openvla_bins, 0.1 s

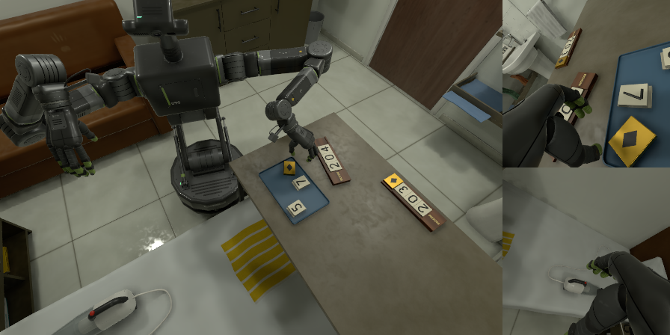R -443 -37 669, 1 53 85, 23 82 -52, 96, tips 15 -12 123, 21 106 124, 4 106 125, -13 107 122, -28 104 102. L 199 -47 959, 8 56 83, -91 -29 28, 48, tips 15 -15 124, 24 -78 125, 7 -79 125, -10 -41 65, -21 -39 59. Base. Camera 849, -1 -54 -84

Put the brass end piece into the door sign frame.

128 128 128 128 128 128 255 128 128 128 128 128 128 128 128 128 128 128 128 128 128 128 120 133 127 128 117 116 127 128 128 128 128 128 128 128 128 128 128 128 128 128 128 128 128 128 128
